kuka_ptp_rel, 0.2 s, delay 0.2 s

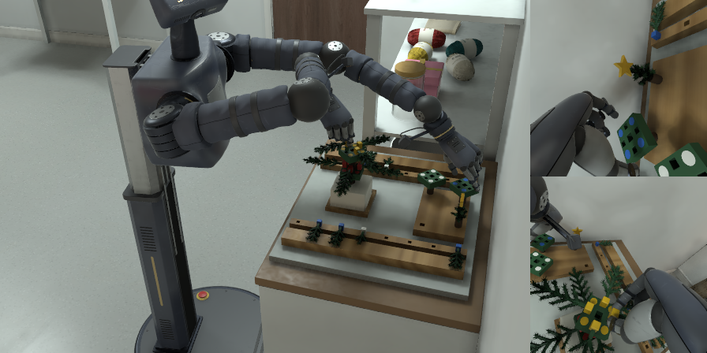R joints 106 1 -99 105 79 -108 160, 455 37 231, 18 13 -97, 56 -83 0, 2, tips 15 35 124, 16 58 126, 7 46 63, -10 43 56, -22 42 51. L joints 88 8 -108 44 91 -34 -21, 774 55 117, 33 24 -91, -59 81 0, 50, tips 15 -2 124, 15 -91 126, 7 -43 74, -10 -40 66, -21 -39 59. Torso joints 728. Base. Camera 559 -1404 1100, -19 81 -56, 98 19 -5

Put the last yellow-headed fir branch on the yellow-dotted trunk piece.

R: PTP_REL {A1 1.24, A2 -0.17, A3 -1.44, A4 0.46, A5 0.96, A6 1.64, A7 0.71}
R: GRIP(0.0)
L: PTP_REL {A1 0.00, A2 -0.03, A3 -0.09, A4 0.08, A5 -0.12, A6 0.05, A7 0.19}
L: GRIP(49.6)
